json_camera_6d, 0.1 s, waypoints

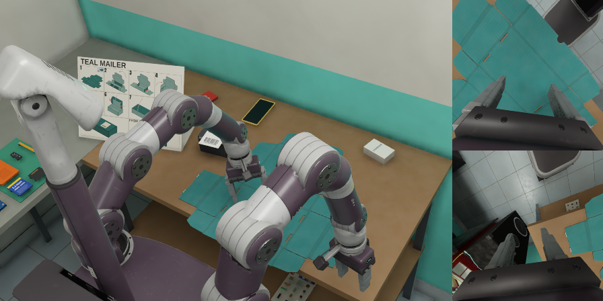R 309 308 1310, 20 75 64, -66 -38 65, 54. L 74 131 1620, 24 81 54, -97 20 14, 88. Base. Camera 1311, -11 -72 -69
{"right": {"position": [0.309, 0.308, 1.310], "rotation": [-0.728, 0.547, -0.413, -0.656, -0.380, 0.652], "gripper": 0.054}, "left": {"position": [0.074, 0.131, 1.620], "rotation": [-0.006, 0.557, -0.830, -0.970, 0.197, 0.139], "gripper": 0.088}, "base": [0.000, 0.000, 0.000]}

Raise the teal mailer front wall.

{"right": {"position": [0.278, 0.287, 1.351], "rotation": [-0.766, 0.526, -0.370, -0.606, -0.399, 0.688], "gripper": 0.040}, "left": {"position": [0.078, 0.123, 1.635], "rotation": [0.149, 0.476, -0.867, -0.942, 0.335, 0.022], "gripper": 0.085}, "base": [0.000, 0.000, 0.000]}
